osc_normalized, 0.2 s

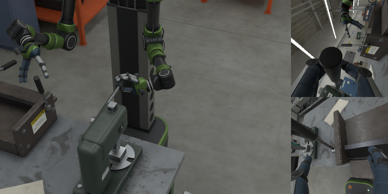R 606 -145 252, 55 35 -76, 1 -91 -41, 126, tips 0 -75 146, 12 74 147, -12 74 147. L 451 183 212, 56 -71 43, 23 -36 -90, 0, tips 0 -3 140, 12 -5 144, -12 -12 147. Camera 1718 856 1320, -71 -30 -64, -39 92 -1

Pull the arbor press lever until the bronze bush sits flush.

[0.000, 0.000, 0.000, 0.000, 0.000, 0.000, -1.00, 0.000, 0.000, 0.000, 0.000, 0.000, 0.000, 0.000, 0.000, 0.000, 0.040, 0.003, -0.145, 0.020, -0.129, 0.009, 1.00, 0.000, 0.000, 0.000, 0.000, 0.000, 0.000, 0.000, 0.000, 0.000]
